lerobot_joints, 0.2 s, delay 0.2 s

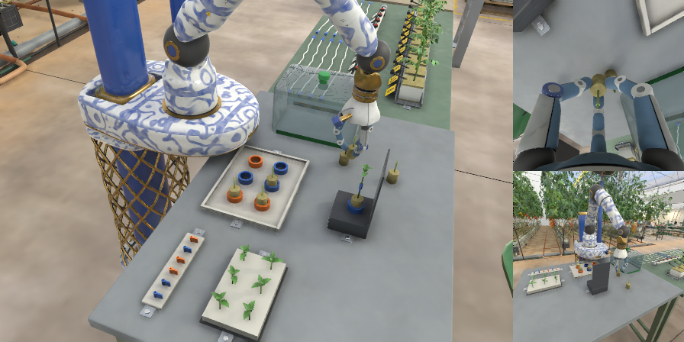R joints 8 35 24 108 -21 40 -97, 496 86 79, 0 0 -100, -58 82 0, 22, tips 0 -19 146, 17 10 146, -16 9 146. Torso joints 589. Base. Camera 631 -802 719, -32 69 -65, 90 44 3
{"j1.pos": 8.2, "j2.pos": 35.5, "j3.pos": 24.4, "j4.pos": 108.4, "j5.pos": -21.3, "j6.pos": 40.5, "j7.pos": -96.9, "grip.pos": 16, "thumb_x.pos": 0.0, "thumb_y.pos": -19.3, "thumb_z.pos": 146.4, "index_x.pos": 16.6, "index_y.pos": 9.7, "index_z.pos": 146.5, "middle_x.pos": -16.2, "middle_y.pos": 9.4, "middle_z.pos": 146.4, "t1.pos": 589.4, "forward.pos": 0.0, "left.pos": 0.0, "turn_left.pos": 0.0}

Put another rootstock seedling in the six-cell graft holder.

{"j1.pos": 17.3, "j2.pos": 24.9, "j3.pos": 25.6, "j4.pos": 127.8, "j5.pos": -20.3, "j6.pos": 31.5, "j7.pos": -101.6, "grip.pos": 5, "thumb_x.pos": 0.0, "thumb_y.pos": -17.5, "thumb_z.pos": 145.6, "index_x.pos": 12.7, "index_y.pos": 7.6, "index_z.pos": 145.0, "middle_x.pos": -13.6, "middle_y.pos": 8.1, "middle_z.pos": 145.0, "t1.pos": 589.3, "forward.pos": 0.0, "left.pos": 0.0, "turn_left.pos": 0.0}
